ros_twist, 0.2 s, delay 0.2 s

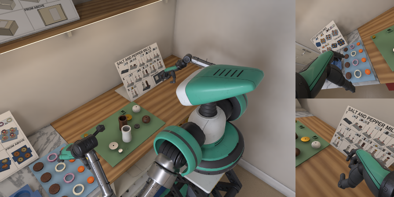R 507 -317 139, -10 32 -94, 96 27 -1, 29, tips 16 17 107, 16 78 108, 6 44 74, -10 40 66, -21 39 59. L 342 480 239, 0 0 -100, -96 -26 0, 96, tips 15 12 123, 21 -106 124, 4 -106 125, -13 -107 122, -28 -104 102. Base. Camera -231 654 1037, 52 -55 -65, -73 -69 0

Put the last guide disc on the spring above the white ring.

right_twist: {linear: {x: -0.014, y: 0.229, z: -0.063}, angular: {x: 0.02, y: -0.03, z: 0.27}}
right_gripper: {position: 0.029}
right_thumb: {thumb_x: 0.000, thumb_y: 0.000, thumb_z: 0.000}
right_index: {index_x: 0.000, index_y: 0.000, index_z: 0.000}
right_middle: {middle_x: 0.000, middle_y: 0.000, middle_z: 0.000}
right_ring: {ring_x: 0.000, ring_y: 0.000, ring_z: 0.000}
right_little: {little_x: 0.000, little_y: 0.000, little_z: 0.000}
left_twist: {linear: {x: 0.000, y: 0.000, z: 0.000}, angular: {x: 0.00, y: 0.00, z: 0.00}}
left_gripper: {position: 0.096}
left_thumb: {thumb_x: 0.000, thumb_y: 0.000, thumb_z: 0.000}
left_index: {index_x: 0.000, index_y: 0.000, index_z: 0.000}
left_middle: {middle_x: 0.000, middle_y: 0.000, middle_z: 0.000}
left_ring: {ring_x: 0.000, ring_y: 0.000, ring_z: 0.000}
left_little: {little_x: 0.000, little_y: 0.000, little_z: 0.000}
cmd_vel: {linear: {x: 0.000, y: 0.000}, angular: {z: 0.00}}
